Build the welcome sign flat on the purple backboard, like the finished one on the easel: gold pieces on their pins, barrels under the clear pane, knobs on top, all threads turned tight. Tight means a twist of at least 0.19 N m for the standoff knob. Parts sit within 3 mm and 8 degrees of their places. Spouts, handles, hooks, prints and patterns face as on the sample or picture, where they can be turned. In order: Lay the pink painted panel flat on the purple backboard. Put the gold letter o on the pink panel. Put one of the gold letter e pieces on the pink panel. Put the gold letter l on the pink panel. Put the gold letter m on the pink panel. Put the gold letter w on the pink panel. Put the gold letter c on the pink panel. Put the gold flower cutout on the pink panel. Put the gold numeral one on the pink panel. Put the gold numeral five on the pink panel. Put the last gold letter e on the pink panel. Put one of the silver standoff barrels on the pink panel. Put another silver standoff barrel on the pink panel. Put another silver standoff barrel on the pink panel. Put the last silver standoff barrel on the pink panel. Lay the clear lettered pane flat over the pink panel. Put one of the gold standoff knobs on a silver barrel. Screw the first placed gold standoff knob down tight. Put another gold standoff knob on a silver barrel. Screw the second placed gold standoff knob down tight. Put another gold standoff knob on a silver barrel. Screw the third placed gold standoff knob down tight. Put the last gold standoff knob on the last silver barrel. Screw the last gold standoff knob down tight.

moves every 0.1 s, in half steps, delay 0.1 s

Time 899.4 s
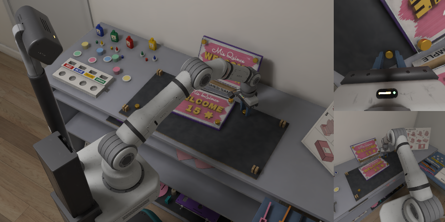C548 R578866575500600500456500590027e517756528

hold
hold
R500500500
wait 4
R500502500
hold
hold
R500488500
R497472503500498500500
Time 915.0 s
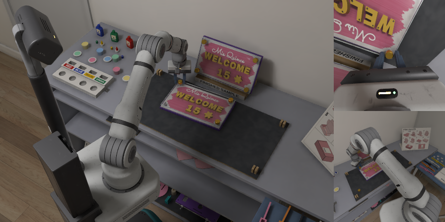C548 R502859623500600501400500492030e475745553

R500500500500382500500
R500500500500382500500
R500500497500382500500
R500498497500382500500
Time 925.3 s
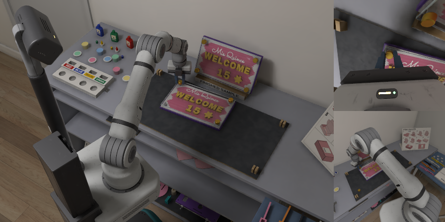C548 R502859622500600501599500485022e475745553

R500498500500400500508
R500498500500384500500
R499500499500382500500
R499500499500382500500
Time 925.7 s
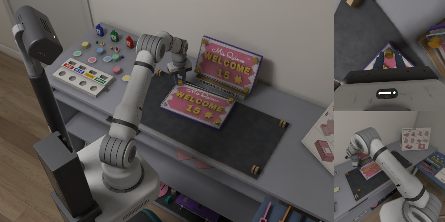C548 R502859623500600501591500542030e475745553

R500500500500382500500
R500500500500382500500
R500500500500382500500
R499500499500382500500
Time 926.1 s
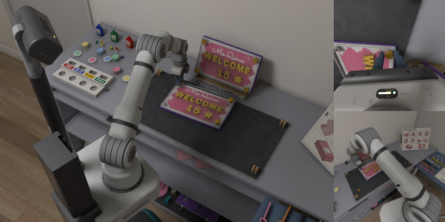C548 R502859623500600501535499594030e475745553

R500500500500382500500
R500500500499382499500
R501500499499382499500
R499498499500382500500
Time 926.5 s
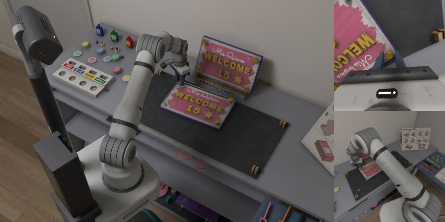C548 R502859623500600501440499580030e475745553

R500498500500382500500
R500500500500382500500
R500500500500382500500
R500500500500382500500
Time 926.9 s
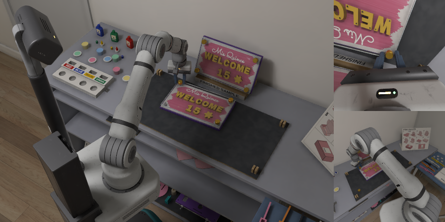C548 R502859622500600501400500503030e475745553

R500498500500382500500
R500500500500382500500
R500500500500382500500
R499500499500382500500
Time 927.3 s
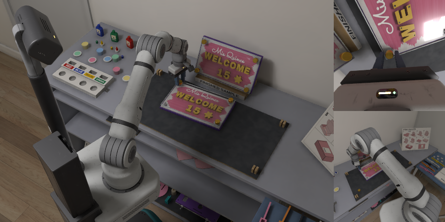C548 R502859623499600501435500424030e475745553

R499498499500382500500
R500498500500382500500
R500500500500382500500
R500500500500382500500
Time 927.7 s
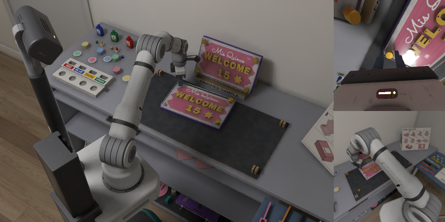C548 R502859622499600500518500402030e475745553

R500500500500390500470
R500500500500426500500
R499500499500476500500
R500498500500540500500
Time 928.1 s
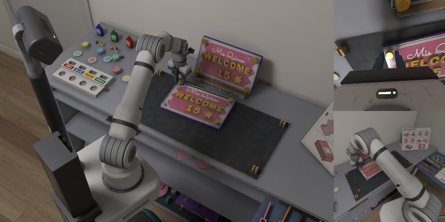C548 R502859623500600500581500441030e475746553

R500498500500592500500
R500498500501616499500
R500498500501620499500
R500498500500618500500
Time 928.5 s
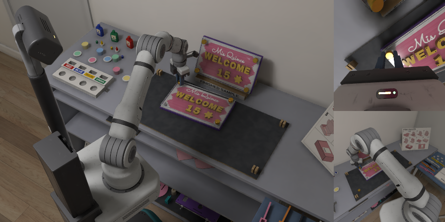C548 R502859622500600500538500408022e475746553

R500498500500618500500
R500498500500620500500
R500498500500620500500
R500498500500618500500
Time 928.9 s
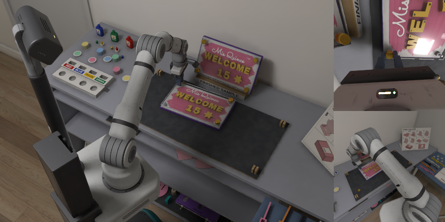C548 R502859622500600500451500413022e475746553

R500498500500618500500
R500498500500620500500
R500498500500620500500
R500498500500618500500
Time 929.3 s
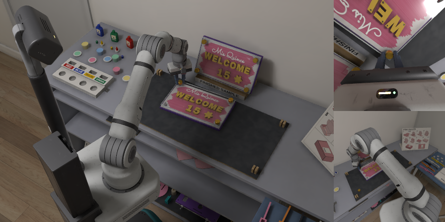C548 R502859622499600500401500484022e475746553

R500498500500618500500
R500498500500620500500
R500498500499620499500
R500498500499618499500
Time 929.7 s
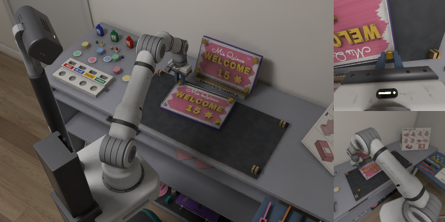C548 R502859622499600501426499567022e475746553

R500498500500618500500
R500498500500618500500
R500498500500620500500
R500498500500620500500
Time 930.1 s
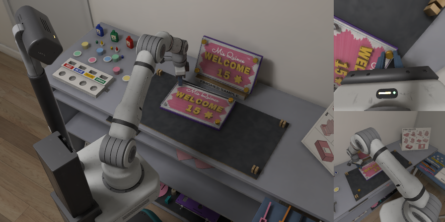C548 R502859622499600501506499600022e475746553

R500498500500618500500
R500498500500618500500
R500498500500620500500
R500498500500620500500
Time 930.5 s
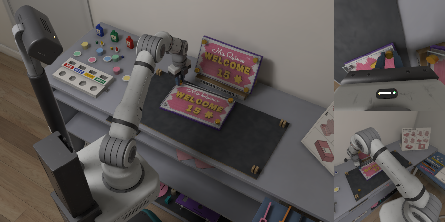C548 R502859622500600501582500558022e475745553

R500498500499610501500
R500498500499568501500
R500498500500524500500
hold
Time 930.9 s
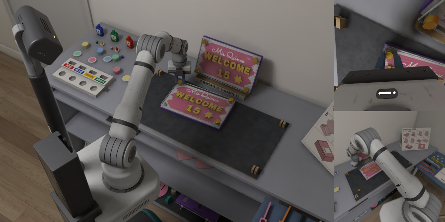C548 R502859622500600500599500487022e475746553

hold
R499498499500454500510
R499498499500408500508
R499498499500392500500
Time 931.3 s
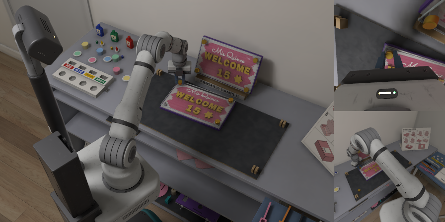C548 R502859622500600500600500499022e475746553

R500500500500390500500
R500500500500388500500
R500500500500390500500
R500500500500390500500
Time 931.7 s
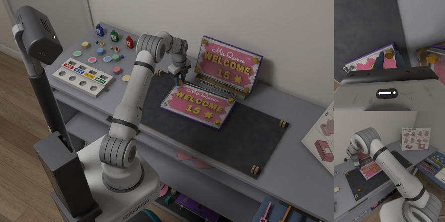C548 R502859623500600500576500566030e475745553

R500500500500390500500
R500500500500390500500
R499500499500390500500
R499500499500390500500
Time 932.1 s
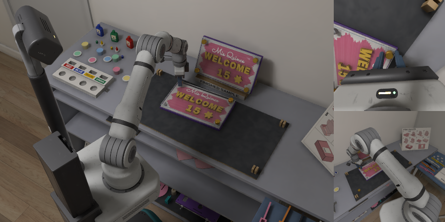C548 R502859623500600501492499600030e475746553

R500498500500390500500
R501498499500390500500
R501500499500388500500
R500500500500388500500
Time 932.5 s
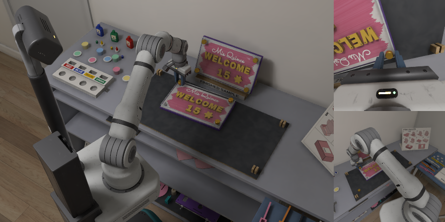C548 R502859622500600501421499561030e475745553

R500500500500390500500
R500498500500390500500
R500498500499396499470
R500500500500432500500
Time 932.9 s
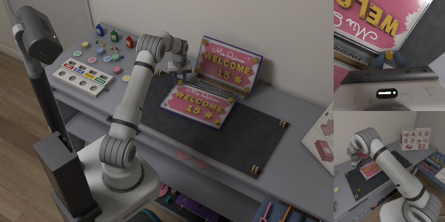C548 R502859622499600501402499482030e475745553

R499500499500478500500
R500500500500540500500
R499500499500592500500
R499500499500616500500
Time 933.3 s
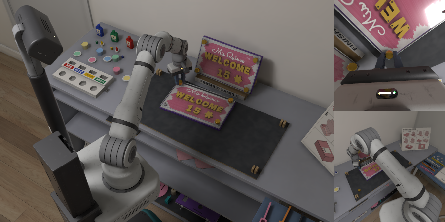C548 R502859623499600500406500465022e475746553

R499500499500620500500
R499500499500618500500
R499500499500618500500
R499500499500618500500
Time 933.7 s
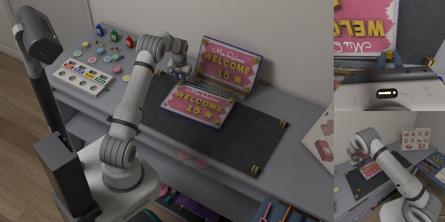C548 R502859623500600501413499550022e475745553

R499500499500618500500
R499500499499618501500
R499500499499612501500
R499500499499570501500
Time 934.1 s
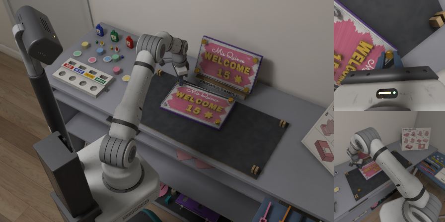C548 R502859622500600501485499599022e475745553

R499500499499524499500
hold
hold
R500500500499544501500
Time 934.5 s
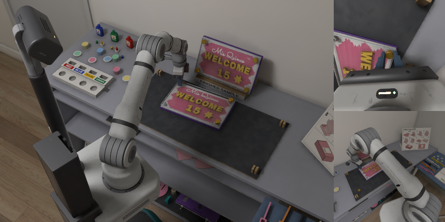C548 R502859622500600501515499599022e475745553

R500500500499588501500
R500500500500604500500
R500500500500598500500
R500500500500564500500
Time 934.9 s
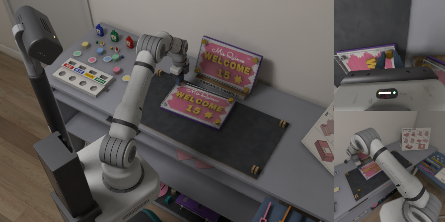C548 R502859622500600500561500579022e475746553

hold
hold
hold
R500498500500502500510
hold
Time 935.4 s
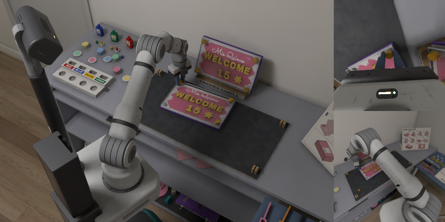C548 R502859622500600500581500559022e475746553

hold
hold
hold
hold
R499494499
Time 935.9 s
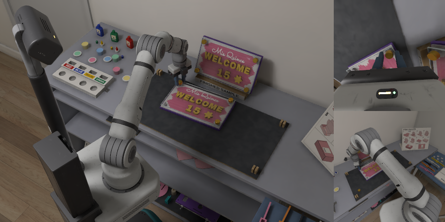C548 R502859623500600500581500559032e475746553

R496480496
R487472493500486500504
R476474487500462500500
R464480477500438500500
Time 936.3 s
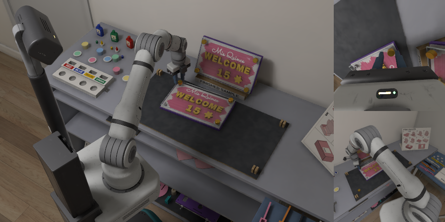C548 R500855621500600500576500565032e474743552

R454484472500416500500
R448488469500404500500
R447492468500400500500
R447494468500398500500
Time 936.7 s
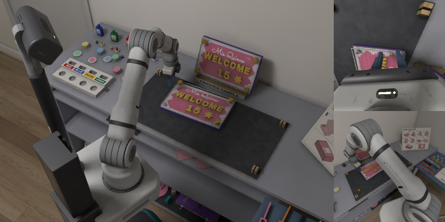C548 R490852615500600500522500598036e469735548

R445494467500398500500
R445496467499398501500
R445498467499398501500
R445500467500400500500
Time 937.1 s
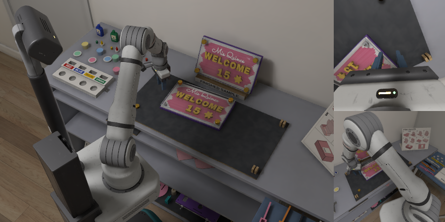C548 R478851608500600500447500585036e463728545

R445500467500400500500
R445500467499398501500
R447502468499398501500
R447504468500398500500
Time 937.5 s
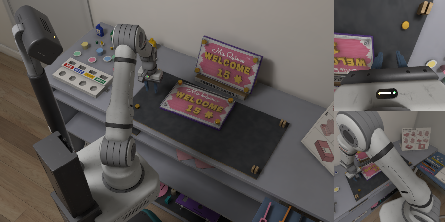C548 R467851602500600501406500534036e457723542

R448504469500398500500
R451506469500400500500
R454510472500404500500
R459512475500414500500
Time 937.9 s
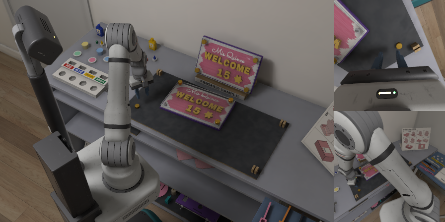C548 R455853594500600501413500451036e451720539

R466514480500430500500
R476518487500452500500
R489524491499478501500
R496520499500494500500
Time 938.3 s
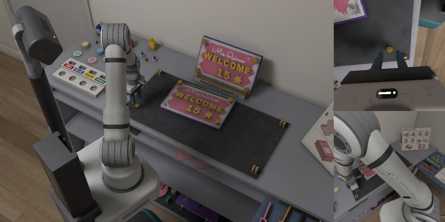C548 R448856590500600500444500417036e447720539

hold
hold
hold
R501500499
hold
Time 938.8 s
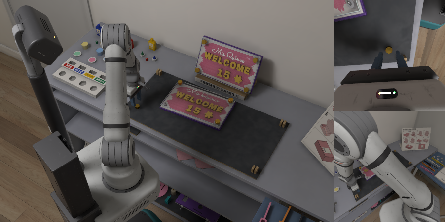C548 R448858590500600501445501417036e446722541

R500500500
hold
hold
hold
R500508500
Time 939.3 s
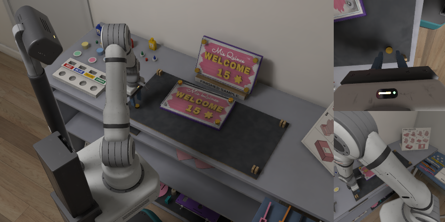C548 R448858590500600501444501417036e446722541

R500520500
R500530500
R500532500
R500524500
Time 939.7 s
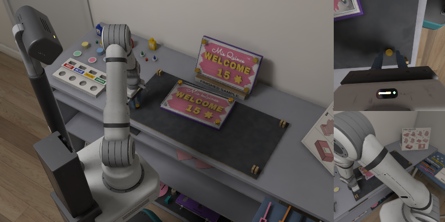C548 R448862590500600501444501417036e446724543

R500514500500500500477
hold
R500504500
R500502500
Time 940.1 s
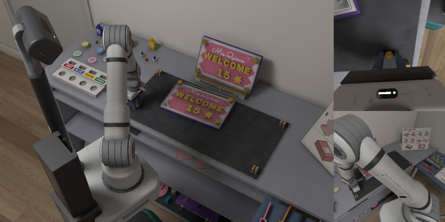C548 R448866590500600500444500417027e446727546

hold
hold
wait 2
R500488500
R501472499500498500500
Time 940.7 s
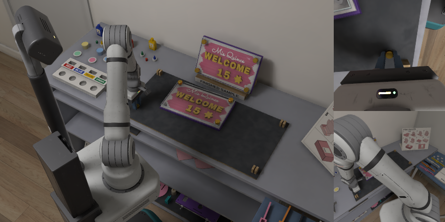C548 R448866590500600500444500417022e446727546

R510450499500490500500
R523438500500476500500
R542444498500450500500
R559458498500424500500
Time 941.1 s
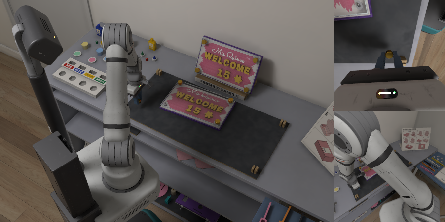C548 R452855590500600501457501410022e448721540

R569472497500410500500
R575484497500406500500
R575494497499404499500
R572500497499406499500
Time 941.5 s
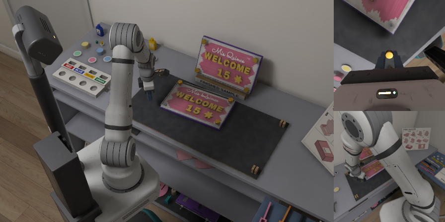C548 R467850589499600501522501403022e455717535

R562506498500414500500
R554510498500424500500
R540518498501442499500
R527524499501458499500
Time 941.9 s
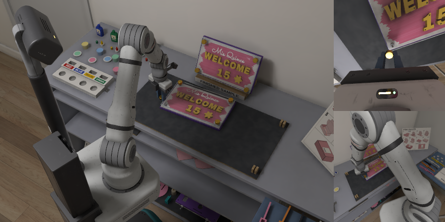C548 R479851589499600500571500429022e463719535

R516524499500478500500
R506518500
R500510500
hold
